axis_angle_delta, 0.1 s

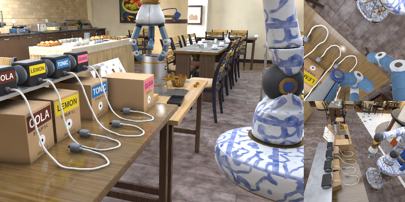R 442 60 1138, -1 0 -100, -30 96 0, 47, tips 0 24 112, 30 18 147, -30 18 147. Base. Camera 102 902 1252, 36 -89 -28, -93 -37 0

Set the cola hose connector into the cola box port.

position: 3.5 1.3 -3.9; rotation: -0.10 -0.10 0.99 12.7; thumb: 0.0 0.2 -0.6; index: -0.1 0.0 0.0; middle: 0.1 0.0 0.0
base: 0.0 0.0 0.0
